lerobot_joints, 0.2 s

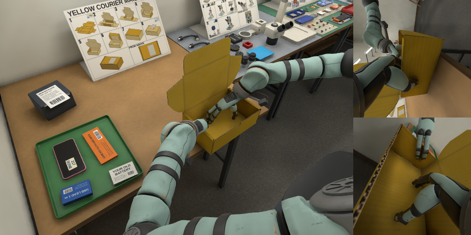R joints 59 36 -64 84 -123 51 151, 514 -28 13, 2 1 -100, 38 93 2, 81, tips 14 -5 103, 18 89 104, 3 90 105. L joints 40 52 -52 102 80 -30 -55, 513 112 46, 60 -16 -79, 6 99 -15, 3, tips 11 -35 102, 19 -51 105, 2 -51 105. Torso joints 230. Base. Camera 117 458 647, 57 -40 -72, -57 -82 0
{"right_j1.pos": 59.5, "right_j2.pos": 35.9, "right_j3.pos": -64.3, "right_j4.pos": 83.9, "right_j5.pos": -122.5, "right_j6.pos": 51.3, "right_j7.pos": 151.2, "right_grip.pos": 100, "right_thumb_x.pos": 14.0, "right_thumb_y.pos": -5.3, "right_thumb_z.pos": 102.7, "right_index_x.pos": 18.0, "right_index_y.pos": 89.0, "right_index_z.pos": 104.3, "right_middle_x.pos": 3.3, "right_middle_y.pos": 89.6, "right_middle_z.pos": 105.0, "left_j1.pos": 40.5, "left_j2.pos": 51.8, "left_j3.pos": -51.5, "left_j4.pos": 101.9, "left_j5.pos": 79.8, "left_j6.pos": -30.3, "left_j7.pos": -55.1, "left_grip.pos": 4, "left_thumb_x.pos": 11.2, "left_thumb_y.pos": -35.2, "left_thumb_z.pos": 102.3, "left_index_x.pos": 18.9, "left_index_y.pos": -50.8, "left_index_z.pos": 104.9, "left_middle_x.pos": 2.2, "left_middle_y.pos": -51.1, "left_middle_z.pos": 104.9, "t1.pos": 230.4, "forward.pos": 0.0, "left.pos": 0.0, "turn_left.pos": 0.0}

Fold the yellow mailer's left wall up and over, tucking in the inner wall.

{"right_j1.pos": 59.6, "right_j2.pos": 35.2, "right_j3.pos": -65.0, "right_j4.pos": 82.5, "right_j5.pos": -122.3, "right_j6.pos": 51.8, "right_j7.pos": 150.5, "right_grip.pos": 100, "right_thumb_x.pos": 14.0, "right_thumb_y.pos": -5.7, "right_thumb_z.pos": 103.5, "right_index_x.pos": 18.1, "right_index_y.pos": 89.0, "right_index_z.pos": 104.6, "right_middle_x.pos": 3.3, "right_middle_y.pos": 86.4, "right_middle_z.pos": 107.4, "left_j1.pos": 38.8, "left_j2.pos": 49.6, "left_j3.pos": -49.4, "left_j4.pos": 104.0, "left_j5.pos": 65.7, "left_j6.pos": -35.5, "left_j7.pos": -42.1, "left_grip.pos": 0, "left_thumb_x.pos": 13.2, "left_thumb_y.pos": -66.2, "left_thumb_z.pos": 82.3, "left_index_x.pos": 16.9, "left_index_y.pos": -31.8, "left_index_z.pos": 95.9, "left_middle_x.pos": 4.4, "left_middle_y.pos": -36.1, "left_middle_z.pos": 97.0, "t1.pos": 229.8, "forward.pos": 0.1, "left.pos": 0.0, "turn_left.pos": 0.0}
